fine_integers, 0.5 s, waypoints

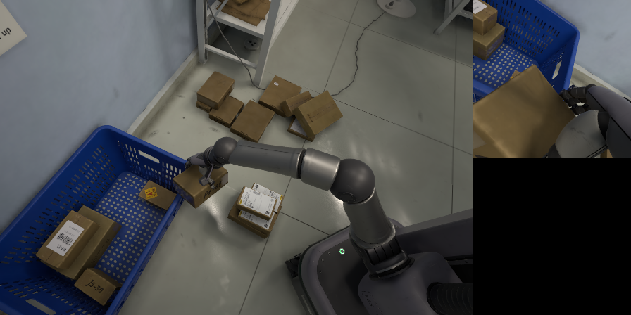R 431 -544 368, 10 29 -95, 41 -88 -22, 81, tips 14 -18 99, 17 94 100, 3 93 104, -11 92 101. Base. Camera 511 -256 1104, -26 -37 -89, -91 41 10
43103,-54379,36763,-28085,-5886,-2241,8060,1421,-1808,9923,1749,9397,10046,332,9251,10387,-1066,9223,10114,0,0,0

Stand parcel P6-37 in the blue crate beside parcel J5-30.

43122,-54413,36855,-28114,-5995,-2154,8060,1076,-605,10271,1750,8021,10439,362,8213,10547,-970,8149,10398,13951,-863,14
